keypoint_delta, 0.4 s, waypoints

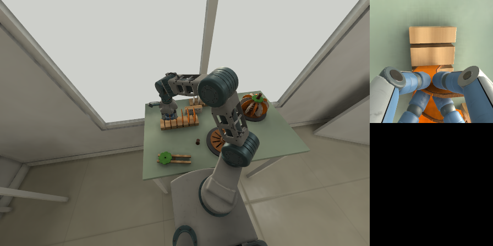R -99 618 518, -1 99 11, 58 -8 81, 11, tips 0 -15 158, 16 0 158, 0 15 158, -16 0 158. Base. Camera 724, 0 80 60, 100 0 0

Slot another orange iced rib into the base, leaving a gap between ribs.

R500455500506499509493501492t500506496i493500495m500492495r507500496 B500500500
